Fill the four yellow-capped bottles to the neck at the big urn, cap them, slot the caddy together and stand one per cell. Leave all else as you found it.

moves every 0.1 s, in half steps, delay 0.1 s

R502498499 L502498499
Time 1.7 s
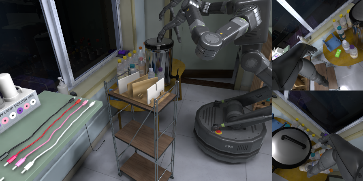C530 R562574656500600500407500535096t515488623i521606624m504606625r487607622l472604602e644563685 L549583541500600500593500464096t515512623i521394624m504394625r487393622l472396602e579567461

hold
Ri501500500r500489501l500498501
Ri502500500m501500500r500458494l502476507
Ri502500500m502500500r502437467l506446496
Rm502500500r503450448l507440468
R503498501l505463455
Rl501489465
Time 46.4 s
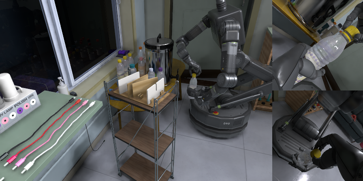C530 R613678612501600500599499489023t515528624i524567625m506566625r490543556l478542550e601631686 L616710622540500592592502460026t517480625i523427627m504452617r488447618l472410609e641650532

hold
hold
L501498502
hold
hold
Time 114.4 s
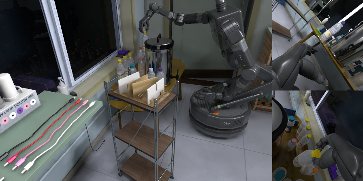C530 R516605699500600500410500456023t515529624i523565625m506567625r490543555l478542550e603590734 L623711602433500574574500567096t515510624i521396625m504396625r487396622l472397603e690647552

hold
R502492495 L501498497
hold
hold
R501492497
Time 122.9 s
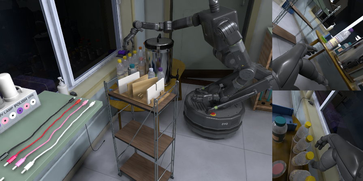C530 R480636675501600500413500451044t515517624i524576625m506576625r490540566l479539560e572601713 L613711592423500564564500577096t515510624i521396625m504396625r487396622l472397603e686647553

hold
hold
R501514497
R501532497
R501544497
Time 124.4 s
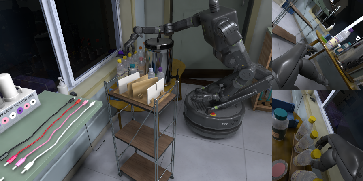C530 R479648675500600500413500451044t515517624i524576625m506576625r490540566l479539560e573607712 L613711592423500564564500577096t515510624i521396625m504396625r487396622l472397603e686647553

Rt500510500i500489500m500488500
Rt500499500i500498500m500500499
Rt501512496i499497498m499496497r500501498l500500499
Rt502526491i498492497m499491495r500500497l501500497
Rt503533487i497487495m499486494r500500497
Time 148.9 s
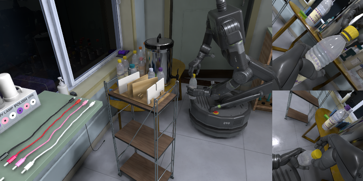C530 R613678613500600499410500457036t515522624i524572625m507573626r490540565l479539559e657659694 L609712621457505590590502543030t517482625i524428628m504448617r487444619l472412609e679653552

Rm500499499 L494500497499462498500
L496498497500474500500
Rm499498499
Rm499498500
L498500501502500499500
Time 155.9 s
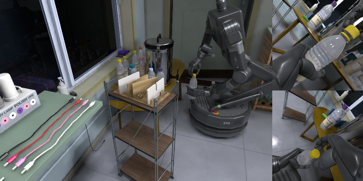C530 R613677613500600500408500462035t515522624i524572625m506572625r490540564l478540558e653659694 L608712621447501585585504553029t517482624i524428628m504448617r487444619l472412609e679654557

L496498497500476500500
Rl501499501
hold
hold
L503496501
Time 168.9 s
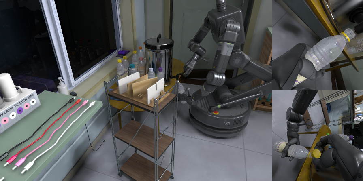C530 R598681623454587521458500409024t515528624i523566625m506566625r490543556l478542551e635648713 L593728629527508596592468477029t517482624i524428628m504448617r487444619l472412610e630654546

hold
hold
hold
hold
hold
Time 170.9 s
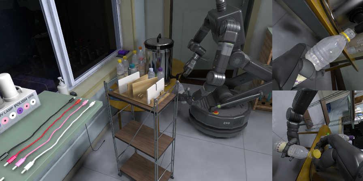C530 R598681623454587521458500409024t515528624i523566625m506566625r490543556l478542551e635648713 L593728629527507596592468477029t517482624i524428628m504448617r487444619l472412610e630654546

hold
hold
hold
hold
hold
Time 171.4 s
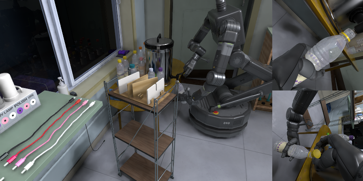C530 R598681623454587521458500409024t515528624i523566625m506566625r490543556l478542551e635648713 L593728629527507596592468477029t517482624i524428628m504448617r487444619l472412609e630654546

hold
hold
hold
hold
hold
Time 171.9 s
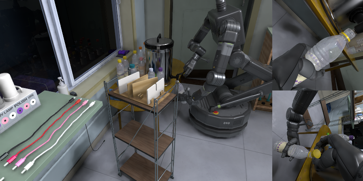C530 R598681623454587521458500409024t515528624i523566625m506566625r490543556l478542551e635648713 L593728629527507596592468477029t517482624i524428628m504448617r487444619l472412609e630654546

hold
hold
hold
hold
hold
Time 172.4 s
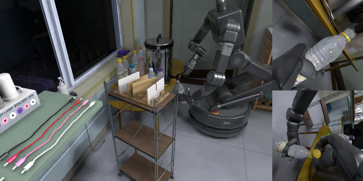C530 R598681623454587521458500409024t515528624i523566625m506566625r490543556l478542551e635648713 L593728629527507596592468477029t517482624i524428628m504448617r487444619l472412609e630654546

hold
hold
hold
hold
hold
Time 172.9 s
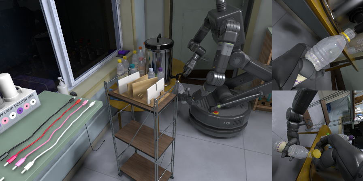C530 R598681623454587521458500409024t515528624i523566625m506566625r490543556l478542551e635648713 L593728629527507596592468477029t517482624i524428628m504448617r487444619l472412609e630654546

hold
hold
hold
hold
hold
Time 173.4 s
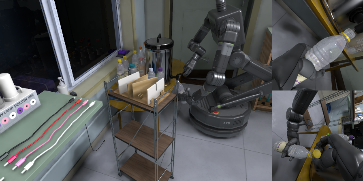C530 R598681623454587521458500409024t515528624i523566625m506566625r490543556l478542551e635648713 L593728629527507596592468477029t517482624i524428628m504448617r487444619l472412609e630654546

hold
hold
hold
hold
L500498500497500499500
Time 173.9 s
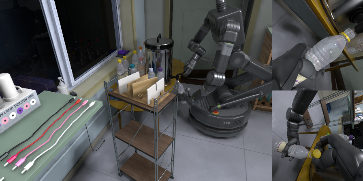C530 R598681623454587521458500409024t515528624i523566625m506566625r490543556l478542551e635648713 L593728629527507596592468477029t517482624i524428628m504448617r487444619l472412609e630654546

hold
hold
hold
hold
hold
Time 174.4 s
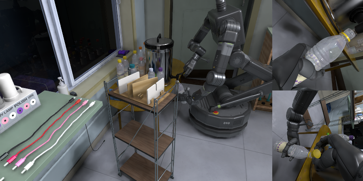C530 R598681623454587521458500409024t515528624i523566625m506566625r490543556l478542551e635648713 L593728629527508596592468477029t517482624i524428628m504448617r487444619l472412609e630654546

hold
hold
hold
hold
hold
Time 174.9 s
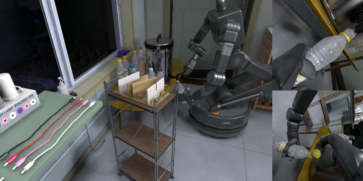C530 R598681623454587521458500409024t515528624i523566625m506566625r490543556l478542551e635648713 L593728629527508596592468477029t517482624i524428628m504448617r487444619l472412609e630654546

hold
hold
hold
hold
hold
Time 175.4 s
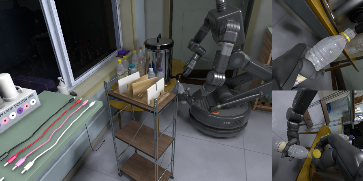C530 R598681623454587521458500409024t515528624i523566625m506566625r490543556l478542551e635648713 L593728629527508596592468477029t517482624i524428628m504448617r487444619l472412609e630654546

hold
hold
hold
hold
hold
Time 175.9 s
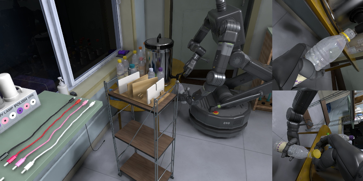C530 R598681623454587521458500409024t515528624i523566625m506566625r490543556l478542551e635648713 L593728629527508596592468477029t517482624i524428628m504448617r487444619l472412609e630654546

hold
hold
hold
hold
hold
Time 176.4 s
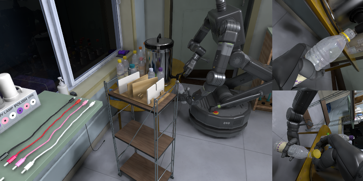C530 R598681623454587521458500409024t515528624i523566625m506566625r490543556l478542551e635648713 L593728629527508596592468477029t517482624i524428628m504448617r487444619l472412609e630654546

hold
hold
hold
hold
hold
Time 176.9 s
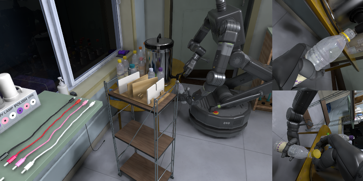C530 R598681623454587521458500409024t515528624i523566625m506566625r490543556l478542551e635648713 L593728629527508596592468477029t517482624i524428628m504448617r487444619l472412609e630654546

hold
hold
hold
hold
hold
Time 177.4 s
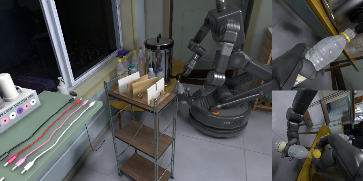C530 R598681623454587521458500409024t515528624i523566625m506566625r490543556l478542551e635648713 L593728629527508596592468477029t517482624i524428628m504448617r487444619l472412609e630654546

hold
hold
hold
hold
hold
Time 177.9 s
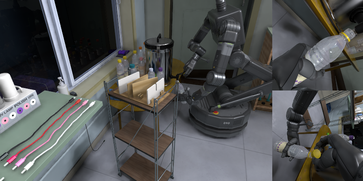C530 R598681623454587521458500409024t515528624i523566625m506566625r490543556l478542551e635648713 L593728629527508596592468477029t517482624i524428628m504448617r487444619l472412609e630654546

hold
hold
hold
hold
hold
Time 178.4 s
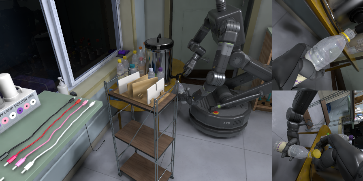C530 R598681623454587521458500409024t515528624i523566625m506566625r490543556l478542551e635648713 L593728629527508596592468477029t517481624i524428628m504448617r487444619l472412609e630654546

hold
hold
hold
hold
hold
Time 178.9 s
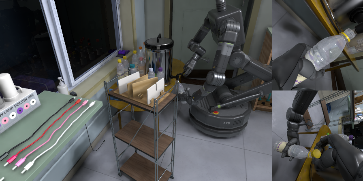C530 R598681623454587521458500409024t515528624i523566625m506566625r490543556l478542551e635648713 L593728629527508596592468477029t517481624i524428628m504448617r487444619l472412609e630654546

hold
hold
hold
hold
hold
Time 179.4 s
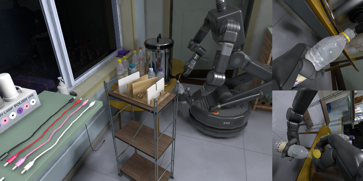C530 R598681623454587521458500409024t515528624i523566625m506566625r490543556l478542551e635648713 L593728629527508596592468477029t517481624i524428628m504448617r487444619l472412609e630654546

hold
hold
hold
hold
hold
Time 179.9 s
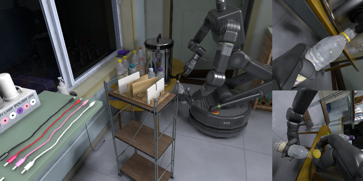C530 R598681623454587521458500409024t515528624i523566625m506566625r490543556l478542551e635648713 L593728629527508596592468477029t517481624i524428628m504448617r487444619l472412609e630654546

hold
hold
hold
hold
hold
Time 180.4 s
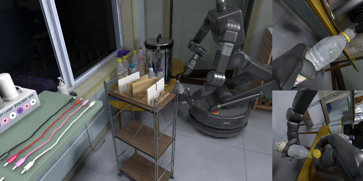C530 R598681623454587521458500409024t515528624i523566625m506566625r490543556l478542551e635648713 L593728629527508596592468477029t517481624i524428628m504448617r487444619l472412609e630654546

hold
hold
hold
hold
hold
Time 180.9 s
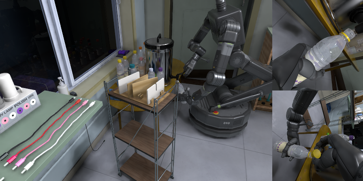C530 R598681623454587521458500409024t515528624i523566625m506566625r490543556l478542551e635648713 L593728629527508596592468477029t517481624i524428628m504448617r487444619l472412609e630654546

hold
hold
Rt503519495i500491498m499492497
hold
hold
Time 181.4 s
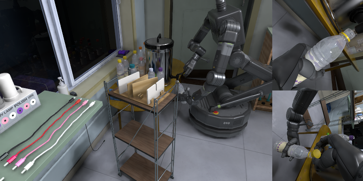C530 R598681623454587521458500409024t515528624i523566625m506566625r490543556l478542551e635648713 L593728629527508596592468477029t517481624i524428628m504448617r487444619l472412609e630654546

hold
hold
hold
hold
hold
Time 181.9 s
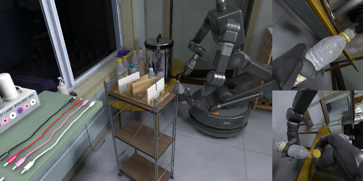C530 R598681623454587521458500409023t516528624i524566625m505566625r490543556l478542551e635648713 L593728629527508596592468477029t517481624i524428628m504448617r487444619l472412609e630654546

hold
hold
Rt501518494i498490497
hold
hold
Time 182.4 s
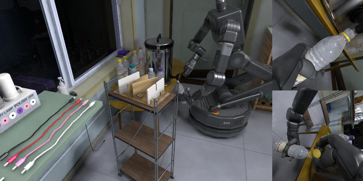C530 R598681623454587521458500409023t516528624i524566625m505566625r490543556l478542551e635648713 L593728629527508596592468477029t517481624i524428628m504448617r487444619l472412609e630654546

hold
hold
hold
R496492505
R490484507e485490506
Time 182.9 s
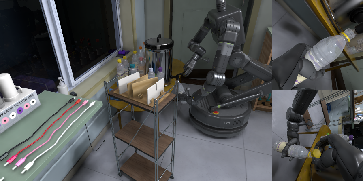C530 R598681623454587521458500409023t516528624i524566625m505566625r490543556l478542551e635648713 L593728629527508596592468477029t517481624i524428628m504448617r487444619l472412609e630654546

R486474507
R484470508
R481470510
R479472511
R479476511
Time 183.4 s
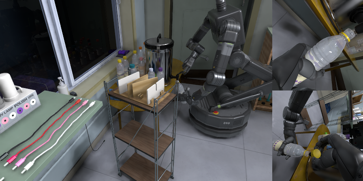C530 R595676625454587521458500409023t516528624i524566625m506567625r490543556l478542551e631646714 L593728629527508596592468477029t517481624i524428628m504448617r487444619l472412609e630654546

R481480510t500518495
R488488507
hold
hold
hold
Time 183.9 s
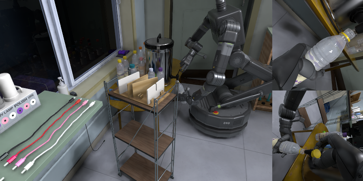C530 R591673626454587521458500409023t514528624i524566625m505567625r490543556l478542551e628644715 L593728629527508596592468477029t517481624i524428628m504448617r487444619l472412609e630654546

hold
hold
hold
hold
hold
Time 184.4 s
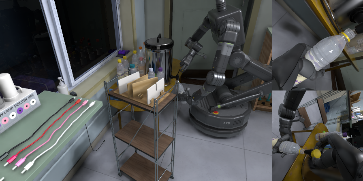C530 R591673626454587521458500409023t514528624i524566625m505567625r490543556l478542551e628644715 L593728629527508596592468477029t517481624i524428628m504448617r487444619l472412609e630654546

hold
hold
hold
hold
hold
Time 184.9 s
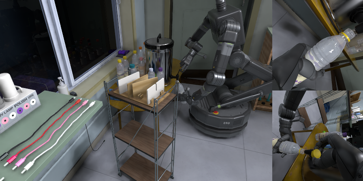C530 R591673626454587521458500409023t514528624i524566625m505567625r490543556l478542551e628644715 L593728629527508596592468477029t517481624i524428628m504448617r487444619l472412609e630654546

hold
hold
Rt503518495m501492498
hold
hold
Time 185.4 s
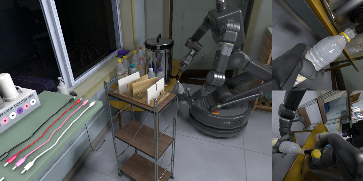C530 R591673626454587521458500409023t514528624i524566625m505567625r490543556l478542551e628644715 L593728629527508596592468477029t517481624i524428628m504448617r487444619l472412609e630654546

hold
hold
hold
hold
hold
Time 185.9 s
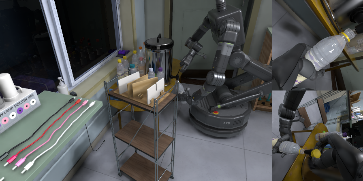C530 R591673626454587521458500409024t515528624i524566625m507567625r490543556l478542551e628644715 L593728629527508596592468477029t517481624i524428628m504448617r487444619l472412609e630654546

hold
hold
hold
hold
hold
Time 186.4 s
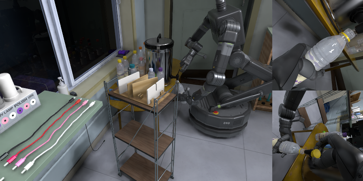C530 R591673626454587521458500409024t515528624i524566625m507567625r490543556l478542551e628644715 L593728629527508596592468477029t517481624i524428628m504448617r487444619l472412609e630654546

hold
hold
hold
hold
R501496502
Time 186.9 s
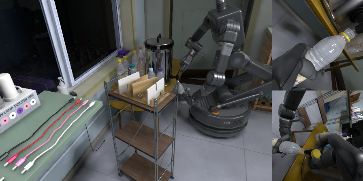C530 R591673626454587521458500409024t515528624i524566625m507567625r490543556l478542551e628644715 L593728629527508596592468477029t517481624i524428628m504448617r487444619l472412609e630654546

R496494505499500498500
R489492506
R486490507
R486492507
R491494505
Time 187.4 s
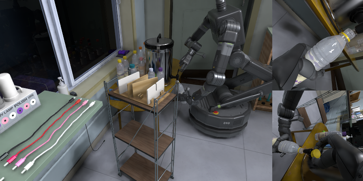C530 R589672627455587521458500409024t515528624i524566625m507567625r490543556l478542551e627643716 L593728629527508596592468477029t517481624i524428628m504448617r487444619l472412609e630654546

hold
hold
hold
hold
R506488499 L509496495
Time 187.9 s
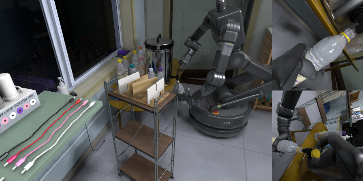C530 R588671628455587520458500409024t516528624i524566625m507566625r490543556l478542551e627642716 L593728629527508596592468477029t517481624i524428628m504448617r487444619l472412609e630654546

R513478495 L517496493
R524470490502496499500 L527498488
R527472488504490498500 L532496488
R527478488504482495500 L535496486500502500500
R524486490505474493500e474480507 L534494487501502502500
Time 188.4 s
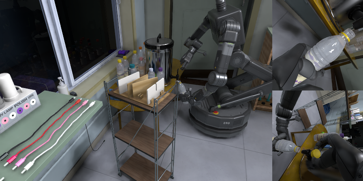C530 R592667626455587520461501408024t516528624i524566625m507567625r490543556l478542551e626643714 L598728627527508596592468477029t517481624i524428628m504448617r487444619l472411609e633653543

R520494491506466490500e469472514 L534490487501504506500
R517500493505462488500e467468520 L533482489503506510500
R515504494505462488500 L530474493507510512500
R515502494505460488500 L528470492508512516500
R515502494507460487500 L525466496509512518500
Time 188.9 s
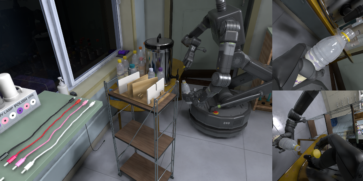C530 R596666623458590512487507401024t516528624i524566625m507567625r490543556l478542551e619637717 L606725624530506595592473472029t517481624i524428628m504448617r487444619l472411609e636653539

R515502494507460487500 L527466495509512518500
R514504493507460487500 L528464497509514518500
R516504492505460488500 L527464495510514519500
R516504492505460488500 L526466498510514519500
R516502492505460488500 L525468496509512518500
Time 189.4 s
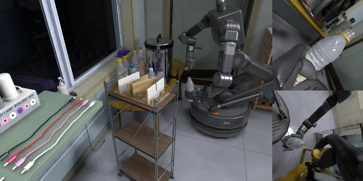C530 R600667621464593504522513403024t516528624i524566625m507567625r490543556l478542551e611630718 L612717623540503592591490461029t517482624i524428628m504448617r487444619l472412609e637651535

R514502493508460489500 L521472498507510514500
R514502493508460489500m499491496 L517476498506508511500
R514504493507460487500 L511484499504506507500
R514504493507460487500
R514504493507460487500
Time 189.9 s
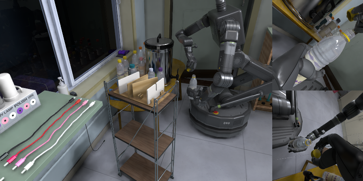C530 R604669619473596499554514417023t516528624i524566625m506566625r490543556l478542551e604623715 L617712622547501588588503453029t517482624i524428628m504448617r487444619l472412609e637650533

R516502492505460488500
R516502492505460488500
R514502493508460489500
R514504493508460489500
R514504493507460487500
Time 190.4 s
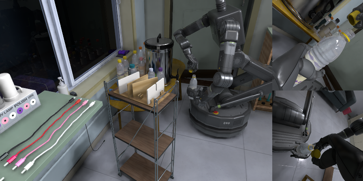C530 R607670617484599496580511441023t516528624i524566625m506566625r490543556l478542551e598621707 L617712622547501588588503453029t517481624i524428628m504448617r487444619l472412609e637650533

R516504492505460488500
R513502491506462490500
R513502491506462490500
R513502491506464490500
R512504493506468490500
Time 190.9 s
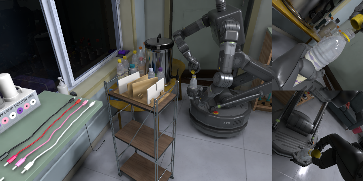C530 R610671615493600498594506467023t516528624i524566625m506566625r490543556l478542551e594620695 L617712622547501588588503453029t517481624i524428628m504448617r487444619l472412609e637650533

R512502496505474493500
R506500499t500518494m500492497
hold
R501498502500500500500
hold
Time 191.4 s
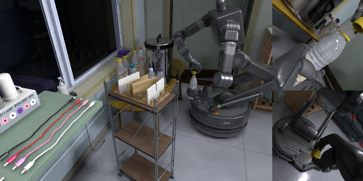C530 R613672613500600501599500488023t515528624i524566625m506567625r490543556l478542551e593620688 L617712622547501588588503453029t517481624i524428628m504448617r487444619l472412609e637650533

hold
hold
hold
R503498501
hold
